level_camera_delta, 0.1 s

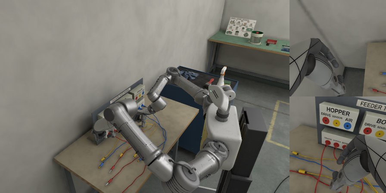R -46 992 1152, -26 90 -35, -82 -1 58, 9, tips 17 32 122, 18 69 124, 6 47 80, -10 43 72. L -183 709 744, -1 98 18, 100 0 5, 10, tips 17 -32 122, 18 -70 124, 7 -47 80, -11 -43 71. Base. Camera 1171, 0 54 84, 100 -1 0

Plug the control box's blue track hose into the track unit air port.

R526533464497501502499t500500500i500500500m500500500r500500500 L500500500500500500499t500500500i500500500m500500500r500500501 B500500500
